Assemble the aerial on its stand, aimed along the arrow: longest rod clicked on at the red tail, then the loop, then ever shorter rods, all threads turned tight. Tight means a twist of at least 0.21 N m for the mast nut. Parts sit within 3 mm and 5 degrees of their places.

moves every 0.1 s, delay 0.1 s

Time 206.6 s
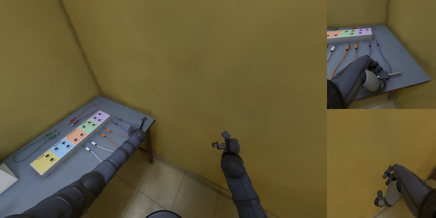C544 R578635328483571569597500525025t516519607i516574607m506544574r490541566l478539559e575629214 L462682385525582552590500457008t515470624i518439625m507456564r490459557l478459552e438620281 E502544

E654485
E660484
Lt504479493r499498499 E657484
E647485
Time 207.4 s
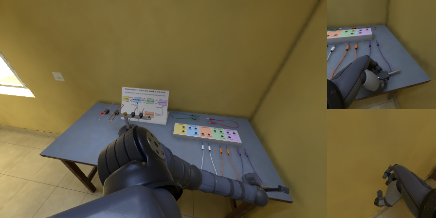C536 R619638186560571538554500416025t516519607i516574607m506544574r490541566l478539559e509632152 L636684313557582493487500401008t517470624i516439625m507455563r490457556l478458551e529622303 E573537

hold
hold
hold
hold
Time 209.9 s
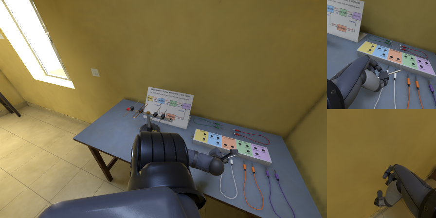C536 R611638168565571528540500408025t516519607i516574607m506544574r490541566l478539559e498632152 L586658352570571509521492403008t516470624i516439625m507455563r490457556l478458551e482613339 E582536

L466481530500487501500e478482509
L466479529500486501500e477493498
L465478530499485502500e478496494
L464479529499484502500e482492498
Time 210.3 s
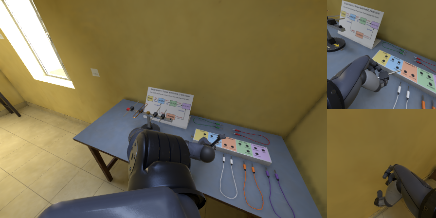C536 R611638168565571528540500408025t516519607i516574607m506544574r490541566l478539559e497632152 L570649366566572522540491409008t516470624i516439625m507455563r490457556l478458551e471606342 E582536

L465478529499484502500e486490501
L465479529499483503500e488492501
L465480529499482504500e491494500
L464482529499482504500e492495499
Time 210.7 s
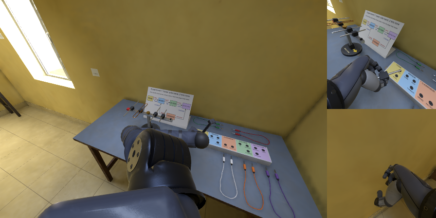C536 R611638168565571528540500408025t516519607i516574607m506544574r490541566l478539559e498632152 L553639379555575536562492422008t516470624i516439625m507455563r490457556l478458551e463602342 E582536

L463484530499483504500e492496498
L463487531500483504500e493497498
L463489532500484504500e494497498
L463491532499485503500e493496499
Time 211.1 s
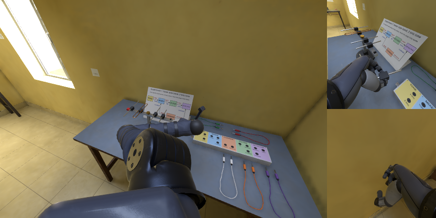C536 R611638168565571528540500408025t516519607i516574607m506544574r490541566l478539559e498632152 L534632395538579548582495443008t516470624i516439625m507455563r490457556l478458551e459600341 E582536

L462494532499486503500e494496499
L464495532500487503500e495496499
L467497530500489503500e497496501
L474498524500491502500e498497501
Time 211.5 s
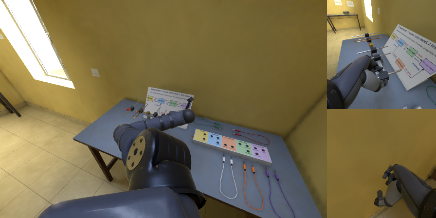C536 R611638168565571528540500408025t516519607i516574607m506544574r490541566l478539559e498632152 L519630407527581553591498458008t516470624i516439625m507455563r490457556l478458551e456598340 E582536

L482498516500494502500
L490499509500497501500
L496500503
hold
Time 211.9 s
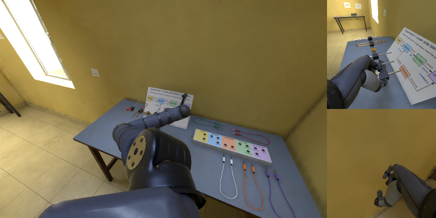C536 R611638168565571528540500408025t516519607i516574607m506544574r490541566l478539559e497632152 L512630414521581554594499465008t516470624i516439625m507455563r490457556l478458551e456597341 E582536

L500500500
hold
hold
L500499500
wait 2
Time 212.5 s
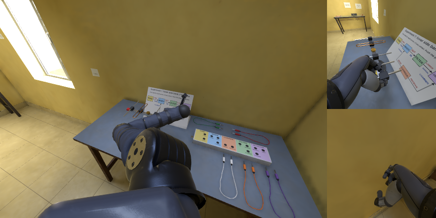C536 R611638168565571528540500408025t516519607i516574607m506544574r490541566l478539559e497632152 L511630414521581554594499465008t516470624i516439625m507455563r490457556l478458551e455597341 E582536

hold
L499504498499500501500
L498507497
L498508498499500501500
L498509498
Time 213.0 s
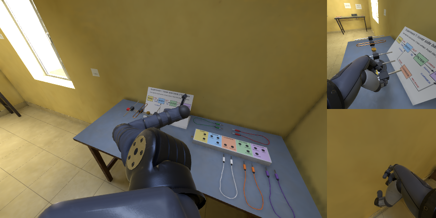C536 R611638168565571528540500408025t516519607i516574607m506544574r490541566l478539559e497632152 L511632413520582554594500465008t516470624i516439625m507455563r490457556l478458551e455598340 E582536

L499509499
L500508500
L500505500
hold
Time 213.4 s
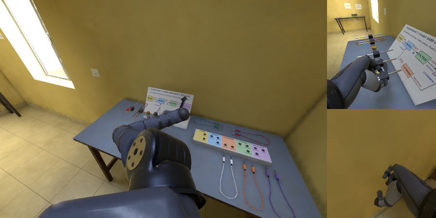C536 R611638168565571528540500408025t516519607i516574607m506544574r490541566l478539559e497632152 L511636413520582553594500465008t516470624i516439625m507455563r490457556l478458551e455599339 E582536

hold
hold
Lt500489497i501510497
Lt501500500i500501500
Lt500502500i500499500
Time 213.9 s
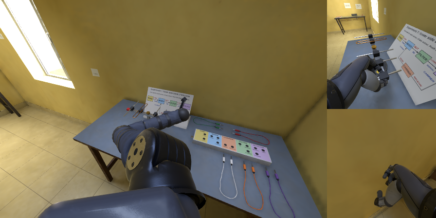C536 R611638168565571528540500408025t516519607i516574607m506544574r490541566l478539559e497632152 L510636413520582553594500465009t516470624i516439625m507455563r490457556l478458551e455599339 E582536

Lt500503500i500497500
Lt500503500i500496500
Lt500504500i500494500m500500502r500501502l500501501
Lt499502500m500499504r501504504l501503503
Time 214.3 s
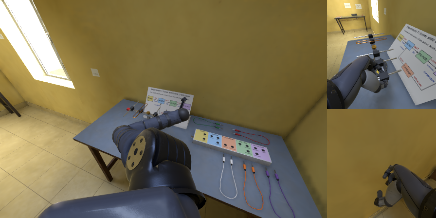C536 R611638168565571528540500408025t516519607i516574607m506544574r490541566l478539559e497632152 L510636413520582553594500465015t516475624i516434626m507455563r490457556l478458551e455599339 E582536

Li499497500m500502507r500501505l500501504
Lm500502508r500501503l501501503
Lm500502507r500500506l501501506
Lm500501503
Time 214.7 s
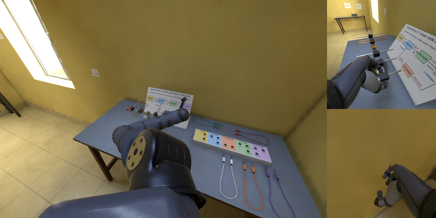C536 R611638168565571528540500408025t516519607i516574607m506544574r490541566l478539559e497632152 L510636413520582553594500465017t515476624i515431626m507457572r490459561l478460555e455599339 E582536

Lm500500502r500501505
L501496500498501501500r500500502
L501489501494501502500e502492508
L500485502491500503500e505488513
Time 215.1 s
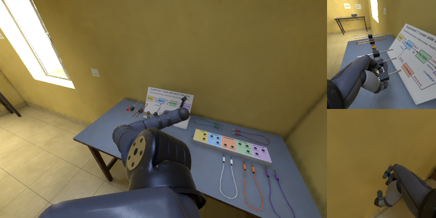C536 R611638168565571528540500408025t516519607i516574607m506544574r490541566l478539559e497632152 L511634413519585549593500464017t515476624i515431626m507457574r490460566l479461559e456598341 E582536

L500485502489500505500
L501488502487500506500t499495500i500506500
L501491503487500505500
L501495502490500504500t500495500i501506500
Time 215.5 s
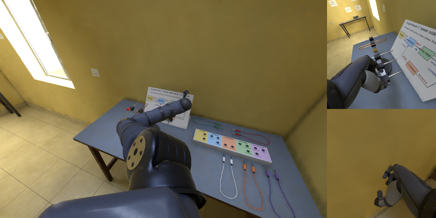C536 R611638168565571528540500408025t516519607i516574607m506544574r490541566l478539559e498632152 L511629413513593535593500464014t515474624i515433626m507457574r490460566l479461559e459594346 E582536

L500499501t501496500i501507500
L500501500t501496500i501506500
Lt500496500i500506500
Lt500496500i501506500
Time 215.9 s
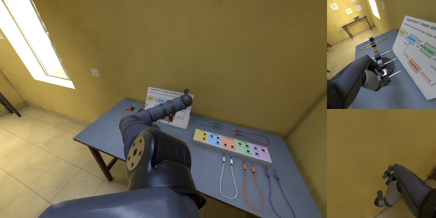C536 R611638168565571528540500408025t516519607i516574607m506544574r490541566l478539559e498632152 L511628413511595529593500464004t515469624i516441626m507457574r490460566l479461559e462592348 E582536

L500501500t500496500i501506500
L500502500t500496500i501506499
L500504500t500495500
L501506499t500495500
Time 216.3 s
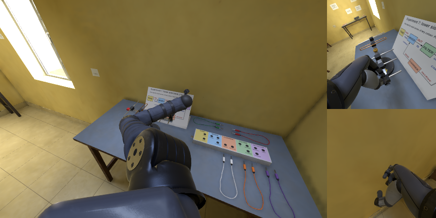C536 R611638168565571528540500408025t516519607i516574607m506544574r490541566l478539559e497632152 L511629413511595529593500464000t515464624i517448626m507457574r490460566l479461559e461592348 E582536

L503509498499500500500t500495500
L503510498t500495500
L501509499499500500500t500493498i501506498
L499510500498500500500t501484494i503517494m500500498r500500497l500499498
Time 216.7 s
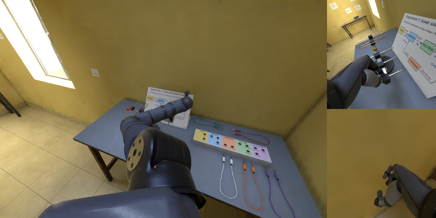C536 R611638168565571529540500408025t516519607i516574607m506544574r490541566l478539559e497632152 L512632413511595529593500464000t516460625i517448626m507457574r490460566l479461559e462593348 E582536

L498512501497500500500t502475488i505527487m500500497l501500497
L499514502t503472486i506529485m500500497r500500497
L499516502497500501500m500500497r500500497l501500497e500499501
L499518502m500500497r500500497
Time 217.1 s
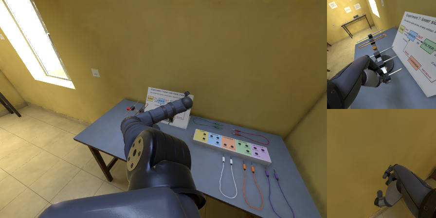C535 R611639168565571529540500408025t516519607i516574607m506544574r490541566l478539559e498632153 L512632414511595527593499464000t516458624i517450625m507457571r490460563l479461557e463594349 E582536

L499519502m500500497l500500498
Lt502473487m500500497r500500497l500500498
Lm500500497l500500498
Lm500500497r500499497l500499498
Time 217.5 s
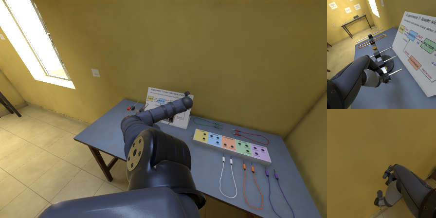C535 R611639168565571529540500408025t516519607i516574607m506544574r490541566l478539559e498632153 L512633414511596527593499464000t516458624i517450625m507457567r491460559l479461553e463593350 E582536

Lm500500497
Lm500499498l500499499
L499517501498500500500t502476488i505525487
L498514501501500499500t500488495i502512495m500500504r499500503l500500502
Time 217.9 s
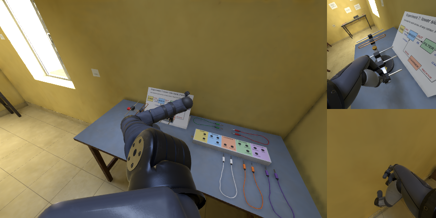C535 R611638168565571529540500408025t516519607i516574607m506544574r490541566l478539559e498632153 L512632414511596527593499464000t516458624i517450625m507456564r491459557l479460552e463593350 E582536

L498512501504500498500t499503499i500496499m500502507r500501504l500501503
L498510500505500498500t499508500i499490500m500502508r500501508l500501507
L498507500506500498500i499488500m499500506
L497502501507500498500t498508501i498488501m500500502
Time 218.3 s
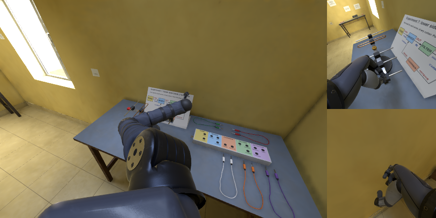C535 R611638168565571529540500408025t516519607i516574607m506544574r490541566l478539559e497632152 L511632413514592536593499464000t517461623i517446624m507458572r490460564l478461558e460595346 E582536

R500499502 L497500501507500497500t498514502i498483501m500499502
L497498500507500497500t498521501i498481500
L499495499508500498500t498522501i499490501
L500493499508500498500t499511500i500497501
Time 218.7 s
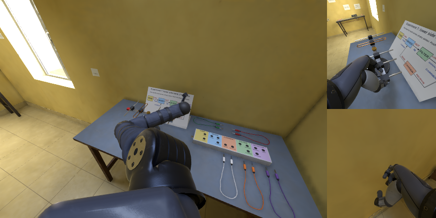C536 R611638168565571528540500408025t516519607i516574607m506544574r490541566l478539559e498632152 L511631413518587546593500464023t515479624i515426625m507457574r490460566l478461559e457596342 E582536

R500501499 L500494498507500497500t500499500
L499495499506500497500e494499496
L499497500505500498500t501495500i500501500
Li500501500
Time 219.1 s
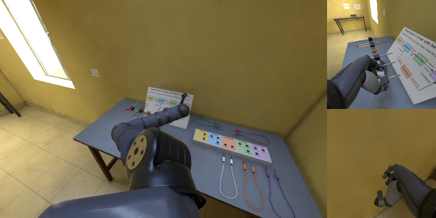C536 R611638168565571528540500408025t516519607i516574607m506544574r490541566l478539559e498632152 L511629413521582553593500464022t515479624i515428626m507457574r490460566l478461559e454597341 E582536

hold
hold
hold
hold
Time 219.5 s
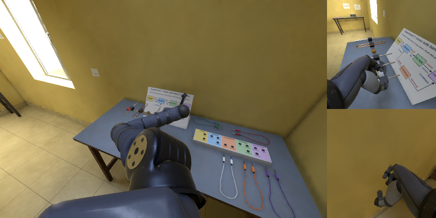C536 R611638168565571528540500408025t516519607i516574607m506544574r490541566l478539559e497632152 L511629413521581554593500464020t515478624i515428626m507457574r490460566l478461559e454596340 E582536

hold
hold
hold
L500484500t500508500i500492500
L500468500
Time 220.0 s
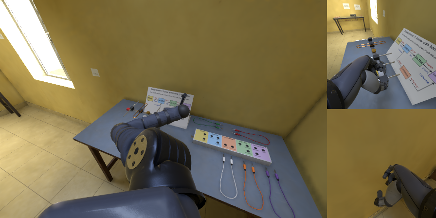C536 R611638168565571528540500408025t516519607i516574607m506544574r490541566l478539559e497632152 L511628413521581554593500464020t515478624i515428626m507457574r490460566l478461559e454596340 E582536

L500458499e502489509
L500455499e503487511
L501462500e505490510
L501473500e505493507
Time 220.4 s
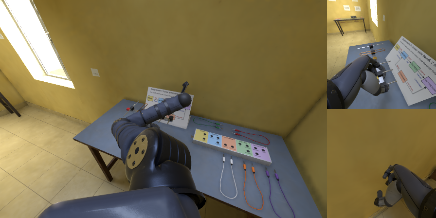C536 R611638168565571528540500408025t516519607i516574607m506544574r490541566l478539559e498632152 L511609413521581554593500463032t515486624i515421626m507457574r490460566l478461559e455592344 E582536

L500485501
L499494501
hold
hold
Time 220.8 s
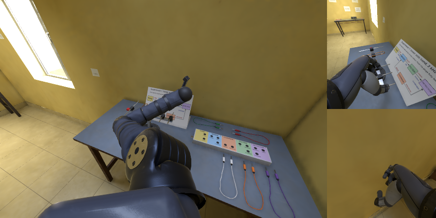C536 R611638168565571528540500408025t516519607i516574607m506544574r490541566l478539559e497632152 L511604413521581554593500464032t515486624i515421626m507457574r490460566l478461559e456591345 E582536

hold
hold
hold
hold
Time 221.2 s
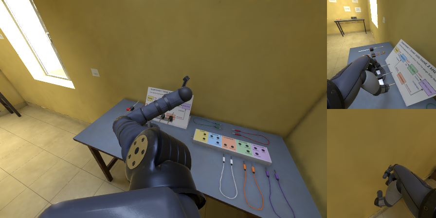C536 R611638168565571528540500408025t516519607i516574607m506544574r490541566l478539559e497632152 L511604413521581554593500464032t515486624i515421626m507457574r490460566l478461559e456591345 E582536

hold
hold
hold
hold
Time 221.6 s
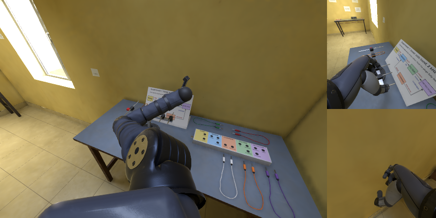C536 R611638168565571528540500408025t516519607i516574607m506544574r490541566l478539559e497632152 L511604413521581554593500464032t515486624i515421626m507457574r490460566l478461559e456591345 E582536

done
